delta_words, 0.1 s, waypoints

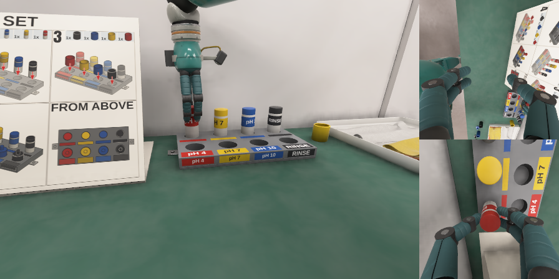R -44 100 454, 2 100 1, 21 0 -98, 24, tips 0 -21 145, 12 21 146, -12 20 146. L -299 -152 117, -1 100 0, -20 0 98, 64, tips 0 41 145, 12 -40 147, -12 -40 147. Base. Head -12 20. Camera 1000, 0 34 94, 100 0 0

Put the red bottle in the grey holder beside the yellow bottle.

R down 7 close 14t500511496i500491497m500492497 L right 0 tipaway 0 open 1t500500500i500500500m500500500 B500500500 E501500
